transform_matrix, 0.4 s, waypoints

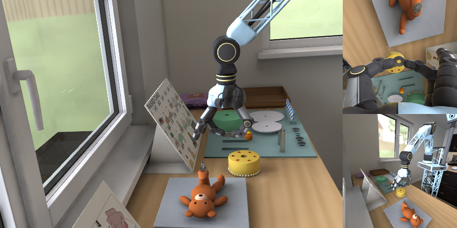R 667 428 951, 1 0 -100, 100 6 1, 21, tips 0 -25 158, 30 101 174, 0 19 160, -30 100 173. Camera 235 1447 1398, 51 -81 -31, -86 -51 -9
matrix: -0.065 0.998 0.012 0.667 0.998 0.065 0.002 0.428 0.001 0.012 -1.000 0.951; gripper: 0.021; thumb: 0.000 -0.025 0.158; index: 0.030 0.101 0.174; middle: 0.000 0.019 0.160; ring: -0.030 0.100 0.173

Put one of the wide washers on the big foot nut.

matrix: -0.500 0.866 0.010 0.687 0.866 0.499 0.010 0.504 0.004 0.014 -1.000 0.959; gripper: 0.007; thumb: 0.000 -0.022 0.157; index: 0.030 0.100 0.174; middle: 0.000 0.014 0.158; ring: -0.030 0.100 0.174
